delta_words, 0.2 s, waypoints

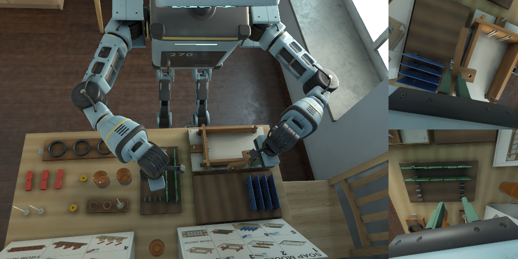R -34 976 287, 0 100 0, 28 0 -96, 42. L 335 978 377, -21 98 -5, -20 1 98, 12. Base. Camera 1914, 10 88 46, 99 -11 0

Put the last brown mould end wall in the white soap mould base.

R right 0 L right 5 away 12 cw 9 close 12 B500500500
